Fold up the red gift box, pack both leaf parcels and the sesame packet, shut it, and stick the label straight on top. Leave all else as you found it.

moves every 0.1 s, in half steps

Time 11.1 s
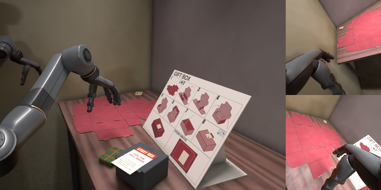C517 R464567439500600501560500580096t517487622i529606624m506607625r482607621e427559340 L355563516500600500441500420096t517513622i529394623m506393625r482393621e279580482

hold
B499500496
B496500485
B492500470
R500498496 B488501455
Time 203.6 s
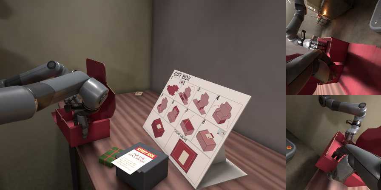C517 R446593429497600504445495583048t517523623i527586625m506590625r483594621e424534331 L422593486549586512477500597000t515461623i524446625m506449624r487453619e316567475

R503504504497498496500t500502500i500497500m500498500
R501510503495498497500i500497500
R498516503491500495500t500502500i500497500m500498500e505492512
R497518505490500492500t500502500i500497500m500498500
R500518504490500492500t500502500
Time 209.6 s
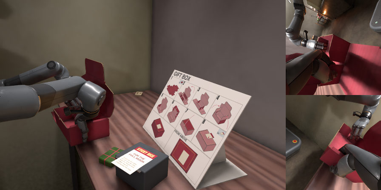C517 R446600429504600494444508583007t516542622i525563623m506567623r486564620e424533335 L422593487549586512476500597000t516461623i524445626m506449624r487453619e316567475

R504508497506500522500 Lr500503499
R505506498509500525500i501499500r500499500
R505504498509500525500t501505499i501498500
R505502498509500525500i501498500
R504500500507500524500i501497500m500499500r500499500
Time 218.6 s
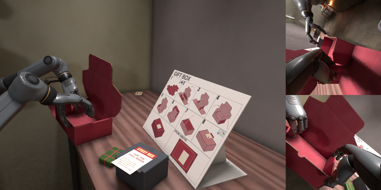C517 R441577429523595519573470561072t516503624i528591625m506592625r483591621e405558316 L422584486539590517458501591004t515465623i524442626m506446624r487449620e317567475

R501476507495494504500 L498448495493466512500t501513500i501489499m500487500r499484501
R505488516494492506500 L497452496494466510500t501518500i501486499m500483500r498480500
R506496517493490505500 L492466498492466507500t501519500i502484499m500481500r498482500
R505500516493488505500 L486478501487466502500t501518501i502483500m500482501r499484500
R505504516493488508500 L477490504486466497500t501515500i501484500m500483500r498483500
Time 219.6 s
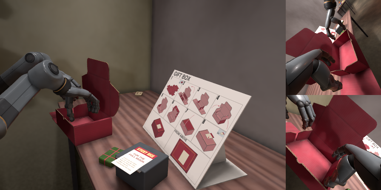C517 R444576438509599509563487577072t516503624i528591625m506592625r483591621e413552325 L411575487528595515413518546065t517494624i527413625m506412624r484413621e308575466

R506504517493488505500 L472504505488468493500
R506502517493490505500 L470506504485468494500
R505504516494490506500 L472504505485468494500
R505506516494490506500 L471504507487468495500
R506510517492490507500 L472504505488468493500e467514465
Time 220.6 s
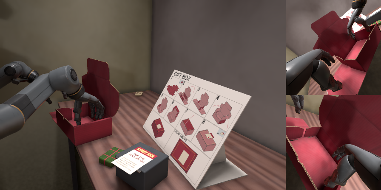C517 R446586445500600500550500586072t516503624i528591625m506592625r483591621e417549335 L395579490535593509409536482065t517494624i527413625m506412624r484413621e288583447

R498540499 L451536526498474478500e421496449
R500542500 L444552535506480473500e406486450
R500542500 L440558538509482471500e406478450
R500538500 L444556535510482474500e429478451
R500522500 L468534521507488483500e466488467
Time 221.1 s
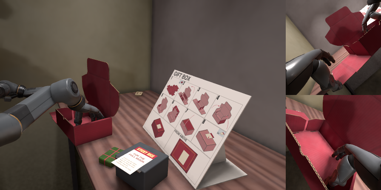C517 R446597445500600500551500586072t516503624i528591625m506592625r483591621e414553335 L381591500553582522424557469065t517494624i527413625m506412624r484412621e266579434

R500508500 Le491496488
L500500500
L500500500
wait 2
L499498497
R500498500 L497496496
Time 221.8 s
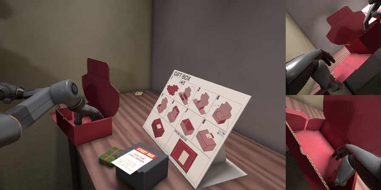C517 R446597445500600500551500586072t516503624i528591625m506592625r483591621e414553335 L381592500554581523425559469065t517494624i527413625m506412624r484412621e264578432

L497494496
hold
hold
hold
R501512503500498500500 L497548501500498496500
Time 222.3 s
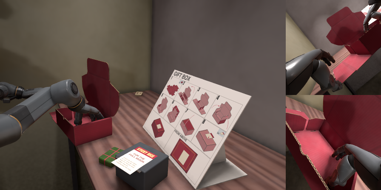C517 R446597445500600500550500586072t516503624i528591625m506592625r483591621e414553335 L380592500555581523426559469065t517494624i527413625m506412624r484412621e264578432

R502522505500496500500 L498588503502496492500
R502522505 L515566515
R501512503 L533520527
R498514499m500501500 L541502534
R498516499m500502500 L540494531
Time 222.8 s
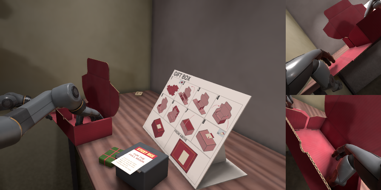C517 R446600446501600501549499587071t516503624i528591625m506590624r483591621e413554336 L387603505556579524428562468065t517494624i527413625m506412624r484412621e269580435

R498516499 L524468518500504500500
Rt501499500 L511442504500508500500e501500523
Rm500502501 L507432495500510500500e493496528
L510430490500514500500e487490543
L516432484500516500500e488488551
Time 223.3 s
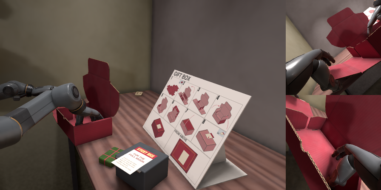C517 R446600446501600501549499587072t517503624i528591625m506591624r483591621e413554336 L390587505559579519425562475066t517494624i527413625m506412624r484412621e270579444

L519434478499516502500e496488548
L523438474499516502500e505492544
L529442468499516502500e513494542
L531448465501516503500e518494537
L532450463501516503500t500498500e524496534
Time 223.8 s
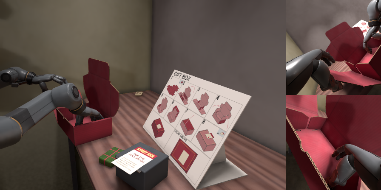C517 R446600446501600501549499587072t517503624i528591625m506591624r483591621e413554336 L397571496559580511421560487066t517495624i527413625m506412624r484412621e272577455

L538458457499514502500
Rm500502501 L541468452499512502500
L543472448499512502500
Rt500498500 L543476446499512502500
L545486447498512503500t501498500
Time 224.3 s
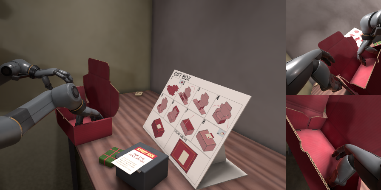C517 R446600446501600501549499587072t517503624i528591625m506591624r483591621e413554336 L406563483559581504419559495065t516494624i527413625m506412624r484412621e282578460

L546496446498510503500
L545508447500510504500
Rm500502502 L545516447500510504500
L543528451500506504500
L538542457499502506500
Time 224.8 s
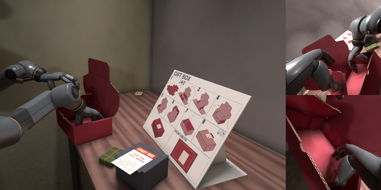C517 R446600446502600501549498587074t517501624i528591625m506591625r483591621e413554336 L419567468555584499416555502066t515494623i527413625m506412624r484412621e293579460

Rt500500499m500502501 L533556466500500509500t503498500
Rt500501500 L524562477500500509500
Rt500503500i500499500m500499500 L512542491499500506500
Rt500508501i500496500m500498500
Rt500507501 L503504502
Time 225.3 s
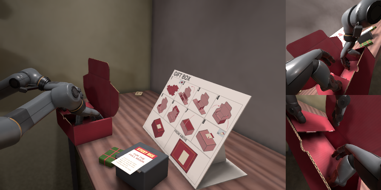C517 R446600446501600501549498587072t517502623i527589625m506592624r483591621e413554336 L422576463550587498413550502063t517492623i527413625m506412624r484412621e296580456

Rt500506501i500498500 Lt501501501
Rt500504500i500501500m500498500 Lt501502501
Rt500502500m500499500 L499498506
Ri500502500 L484470528500496496500
L466444552499492493500t500503500e479494513
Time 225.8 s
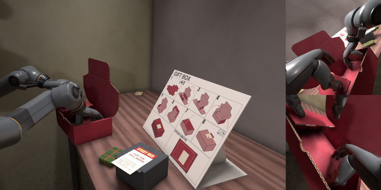C517 R446600446501600501549499587071t517503624i527588625m506592624r483591621e413554336 L421573466551586499414551501064t519492624i527413625m506412624r484412621e295580457

Rt500501500 L451448571501488494500e468494512
L444470581500484496500t498502499
L442492584499480497500
Ri500502500 L443506583499478502500
L440506579500480509500
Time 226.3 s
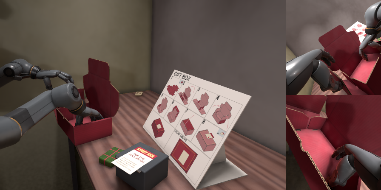C517 R446600446501600501549499587071t517503624i527588625m506592624r483591621e413554336 L406566487553584507417554487066t517495623i527413625m506412624r484412621e284579459

L439498573498488515500t500499500
L439496573496502523500
L442498571496512528500e473456570
L465496547497510519500
L490498515499504506500
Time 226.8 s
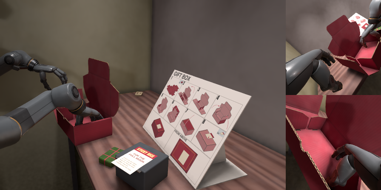C517 R446600446501600501549499587071t517502623i527588625m506592624r483591621e413554336 L390566504537593505408538487065t517494623i527413625m506412624r484412621e276571471

Rt500501500
hold
hold
hold
L503502502
L505502503
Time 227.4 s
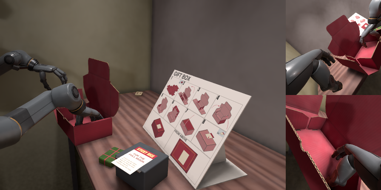C517 R446600446501600501549499587071t517503623i527588625m506592624r483591621e413554336 L390566504537593505408538487065t517494623i527413625m506412624r484412621e276571471

hold
hold
hold
Le507508492
Le523522476
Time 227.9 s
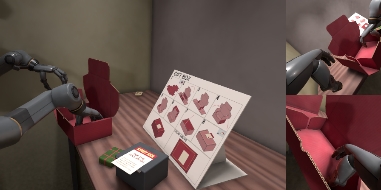C517 R446600446501600501549499587071t517503623i527588625m506592624r483591621e413554336 L390566504537593505408538488065t517494623i527413625m506412624r484412621e277571471

L502502501e536530465
Le539528462
Le532518472
hold
hold
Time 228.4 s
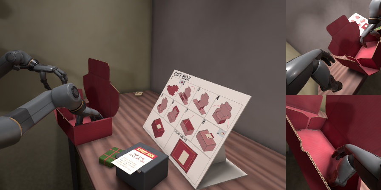C517 R446600446501600501549499587071t517503623i527588625m506592624r483591621e413554336 L390566504537593505408538487065t517494623i527413625m506412624r484412621e285577463

L512510502499508511500t500497500i500501500m500502500r500502500
L523520504498514520500t500492500i499507500m500507500r501508500
L527532501498514520500t500487500i499512500m500512500r501512500
L523546496499514518500t500488500i499512500m500512500r501512500
L517560491499512513500t500496500i500502500m500501500r500504500
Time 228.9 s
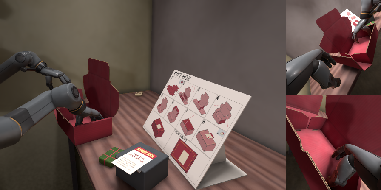C517 R446600446501600501549499587071t517502623i527588625m506592624r483591621e413554336 L395574504523597501403523498042t517482623i526424625m506424624r485424621e289574470

L512566486501510507500t501483497i499508498m500504499r500503500
L517542477498518499500t500499500i500503500m500503500
L525512471499528493500t500493499i499507499r500502500
L533494470499534493500t501484496i499512498m500508499
L534490468498536495500t500504501i500499500m500500501
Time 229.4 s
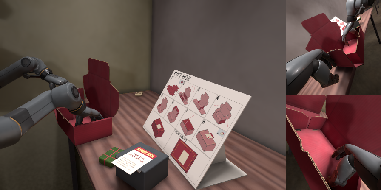C517 R446600446501600501549499587071t517502623i527588625m506592624r483591621e413554336 L401580496524597495405525521020t517468621i525434623m506430624r485426621e291573472

L535488467497536496500m500499500
L535490467497536496500i501491502
L535494469499536497500i501494501
L535500469498536499500i500495501e550486514
L535508469498536499500
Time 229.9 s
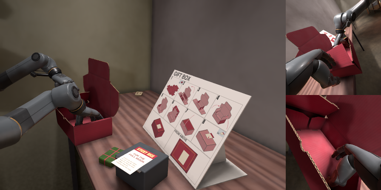C517 R446600446501600501549499587071t517502623i527588625m506592624r483591621e413554336 L410579487523596485419528551037t517480624i526426625m506427624r485426621e302569477

L537514470498536499500
L537518470500536500500i500499500
L534522471501534503500i500498500
L527524481509528509500
L517528489519522515500i500501500m500499501
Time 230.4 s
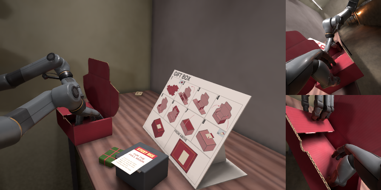C517 R446600446501600501549499587071t517503623i527588625m506592624r483591621e413554336 L417583480514598483437522574037t517480624i526424625m506428623r485426621e316563480

L513532493525514521500i500502500
L509538496529506523500m500498502
L505550498527500522500
L502556501523498517500i500501500
L501538503513500510500
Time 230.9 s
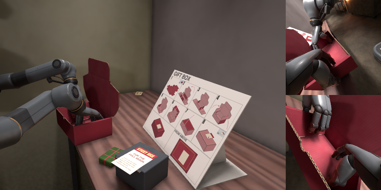C517 R446600446501600501549499587071t517503623i527589625m506592624r483591621e413554336 L418595479496600505439494579038t517480624i526426625m506425625r485426621e323559481

L501516503m500501500
hold
hold
L500506504502500501500t500497500m500502499r500503500
L496510507t500495500r500505500
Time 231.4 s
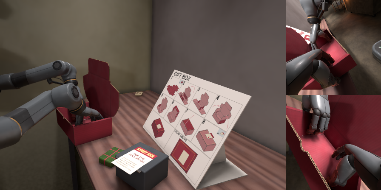C517 R446600446501600501549499587071t517503623i527589625m506592624r483591621e413554336 L418596480496600506439493579036t517479624i526426625m506426625r485428621e323560481

L496512507503498504500t500495500
L496512507t500495500r500499500
L496512507503500502500t500496500r500499500
L494514510t500496500
L495514509501500503500t500496500m500500501
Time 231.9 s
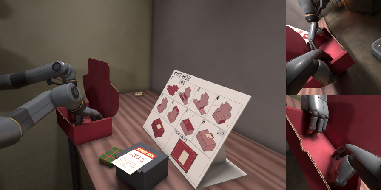C517 R446600446501600501549499587071t517503623i527589625m506593624r483591621e413554336 L417597481495600508439491579030t517472624i526426625m506426624r485427621e322560481

L495512509t500496500m500500501r500501500
Lt500496500r500501500
L495512509t500496500i500501500m500501500
Lt500500499i500502500r500501500
Lt501485495i499511498m500507498r500502500
L495510509496498500500t503471487i498520495m500512496r500505499
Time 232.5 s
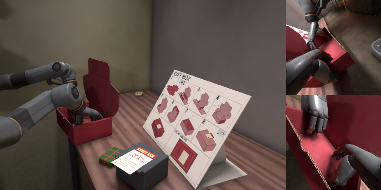C517 R446600446501600501549499587071t517503623i527589625m506593624r483591621e413554336 L417597481495600508440491579027t517468623i526425625m506425625r485427621e322560481

L494510510493498496500t505462480i498526492m500515495r501507499
L495508509491500495500
L499506506488500493500t506467483r500507499
L504502500487500490500t505474486i499517494m500508498r500504499
L504500497489500491500i499518494r500504499
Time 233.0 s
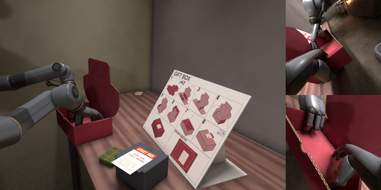C517 R446600446501600501549499587071t516502623i527589625m506591624r483591621e413554336 L415598483501600499439502579004t517455619i525436623m506434622r486433620e319561481

R499516497 Lm500508498
L506500497t505474486i498519493m500509497
hold
hold
L507506495503500502500
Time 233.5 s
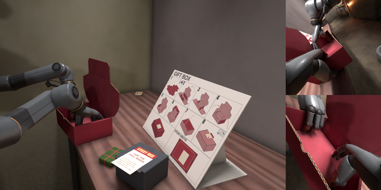C517 R446600446501600501549499587071t516503623i527589625m506592624r483591621e413554336 L415598483503600497439504579003t516455620i525436623m506435623r486434620e318562481

L507510495506500506500
L507516495508502507500
L507520495508502507500
L506522497506500506500t506471483r500503500
hold
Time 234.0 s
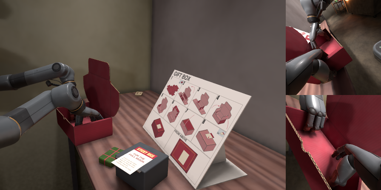C517 R446600446501600501549499587071t516504623i528590625m506593624r483591621e413554336 L416598483499600503439497579003t517456620i525436623m506436622r486435620e320561481

hold
R503498504 L503514499m500507498r500504499
R509484505 L505506503
R524482506499504502500t500499500i500501500 L522506505499504502500
R532492504500508500500 L539506508499506502500
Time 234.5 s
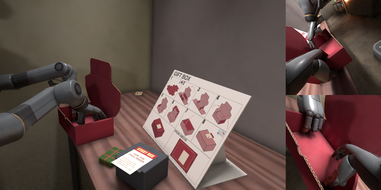C517 R449597446500600500551500586071t516503623i528591625m506591624r483591621e414553337 L418598483499600503441497581003t517455620i525436623m506435623r486435620e322560482

R536500502500508500500t500499500 L548506508499508502500
R538502501500508500500e509488509 L551506510502510501500
R539502503500510500500 L553506511502508501500
R537502503500510500500 L553506511500508500500
R535500503500510500500 L551506510500508500500
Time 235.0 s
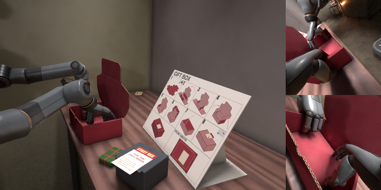C517 R458597447500600500558500581072t516503623i528591625m506591624r483591621e416551340 L431598486498600502448497585003t517455620i525436623m506435623r486435620e338550480

R534502501500510500500 L550506509500508500500
R523502499 L534506505
R509502500 L513506501502502501500
hold
L500506500
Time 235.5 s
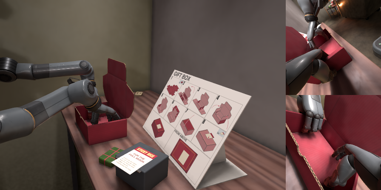C517 R462597447500600500561500579072t516503623i528591625m506591624r483591621e416550342 L437598487498600503451497587003t517455620i525436623m506435623r486435620e348542476

hold
hold
hold
R502502501
R503504502 Lm500509497
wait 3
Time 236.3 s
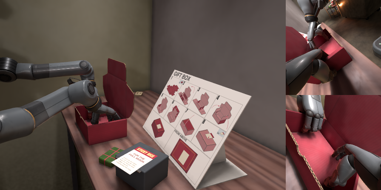C517 R462598447500600500561500579072t516503623i528591625m506591624r483591621e416550342 L437598487498600503451497587003t517455620i525436623m506435623r486435620e348542476

R500476500t500505500i500495500m500495500r500495500 L502508501t503485493i499510497m500504498r500502500
R499450497500502500500i499490500 L501510503t501500500i500501500m500501500r500501500
R499440497t500505500m500495500r500495500 L501512503t500501500i500499500m500499500r500499500
R501442498t500505500i500496500m500495500r500495500 Lt500502500i500499500m500499500r500498500
R502436501t500505500i500498500m500495500r500495500 L504506497497498498500i500499500m500498500
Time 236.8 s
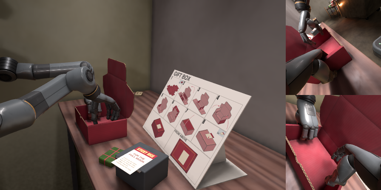C517 R462584446500600500562500579058t516509623i527582625m506584624r484585621e418547341 L437599488498600503451497587008t517458620i525434624m506433623r486433621e348541476

R499432502t500501500i500500499m500499500 L505494491493498496500i500499500
R498454499t501507500i500495500m500499500 L502492492
Rt500502500i500499500m500498500r500499500 Lr500502500
Rt500506500i500497500 L501498498
Rt500499500i500502500
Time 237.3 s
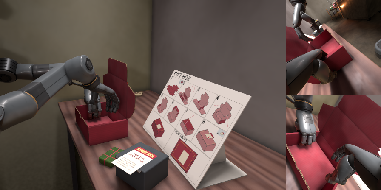C517 R462576446500600500562500579049t517514624i526579625m506581624r484582621e420544341 L438598486499600500450500587010t517459620i525433624m506432623r486434621e348542476

Lm500502500
Lt499499499i500502500m500503500r500501499
R498498499 L499498497i500503500m500504500
R498498499 L497498496i500504500
Lt500498499m500503499
